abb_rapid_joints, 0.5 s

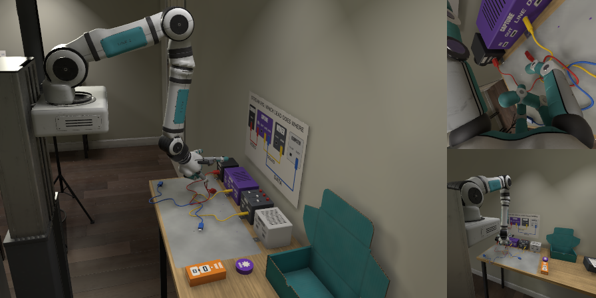R joints -1 62 126 -27 -49 -150, 515 94 101, 57 35 -74, -82 18 -54, 97, tips 0 -124 124, 23 -7 147, -12 -17 93, -14 20 147, -111 -36 130. Torso joints 947. Base. Camera 178 -1149 745, 30 88 -37, 95 -30 5
MoveAbsJ [-0.7,62.2,126.1,-27.2,-49.3,-150.0], vmax, fine, tool0;
g_MoveTo 96.6;
Set_thumb [0.0,-123.9,123.6];
Set_index [23.2,-7.1,147.1];
Set_middle [-12.0,-16.7,93.3];
Set_ring [-14.2,19.9,146.7];
Set_little [-111.1,-36.1,129.6];
Set_torso [947.3];
Set_base [0.0,0.0,0.0];

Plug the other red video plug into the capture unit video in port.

MoveAbsJ [-0.2,66.9,120.9,-28.6,-51.1,-142.0], vmax, fine, tool0;
g_MoveTo 96.5;
Set_thumb [0.0,-125.2,123.3];
Set_index [22.4,-7.3,146.9];
Set_middle [-12.0,-16.7,93.4];
Set_ring [-14.3,20.6,146.0];
Set_little [-111.7,-36.4,128.9];
Set_base [0.1,0.0,0.0];
